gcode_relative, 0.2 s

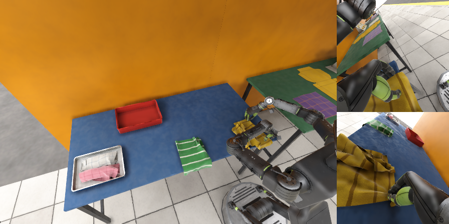R 564 -174 824, -10 5 -99, 41 91 1, 0, tips 14 38 125, 20 51 126, 5 53 126, -13 47 121, -27 49 110. L 348 -166 834, -7 -1 -100, 2 100 -2, 47, tips 15 -16 125, 21 -78 126, 4 -78 125, -13 -78 122, -28 -80 109. Base. Camera 45 803 1909, 61 -26 -74, -41 -91 -2

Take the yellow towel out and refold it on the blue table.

T1 G91 G1 X0.1 Y-0.3 Z0.5 A0.0 B0.0 C0.0 S0.4
T2 G91 G1 X-0.2 Y-1.9 Z-12.5 A0.0 B0.3 C0.4 S47.0
